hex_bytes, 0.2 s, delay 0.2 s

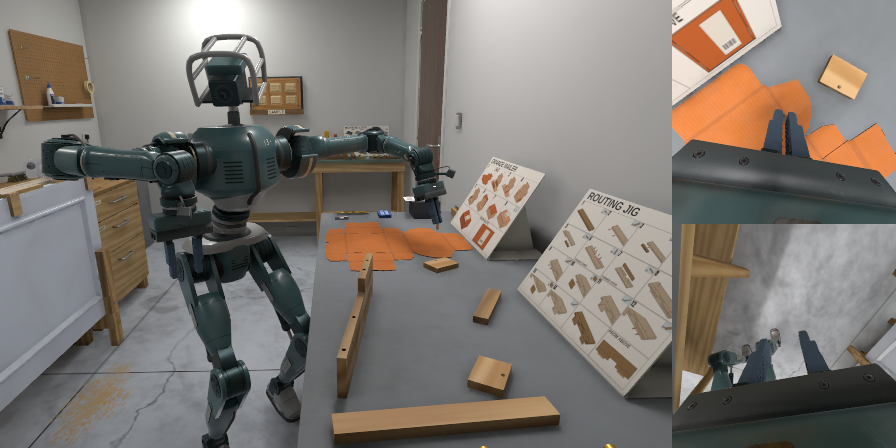R -313 322 826, -1 100 -1, -79 -1 -62, 40. L 319 366 1339, 23 94 -26, -74 0 -68, 6. Base. Camera 472, 0 27 96, 100 2 0

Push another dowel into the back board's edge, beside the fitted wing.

800800800800800800A26800800800800800800FFFA1165D867
